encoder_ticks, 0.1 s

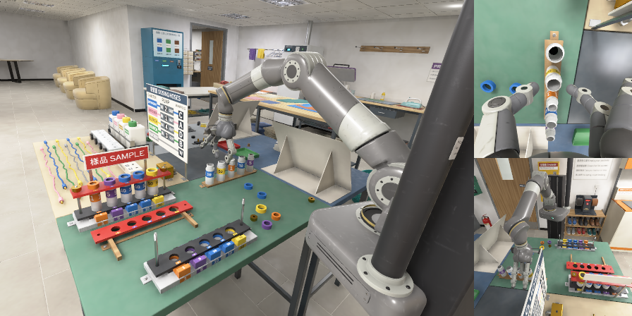R joints -20 50 -4 65 -17 75 -26, 731 216 927, 3 1 -100, 94 35 3, 52, tips 0 -39 176, 30 125 157, 0 36 178, -30 124 157. Torso joints 724. Base. Camera -275 549 1347, 86 -35 -37, -35 -94 8
1818,2614,1999,2785,1851,2901,1758,52,0,-39,176,30,125,157,0,36,178,-30,124,157,724,0,0,2048

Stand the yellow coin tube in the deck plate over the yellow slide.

1819,2622,2000,2785,1853,2891,1760,52,0,-39,176,30,125,157,0,37,178,-30,124,157,724,0,0,2048
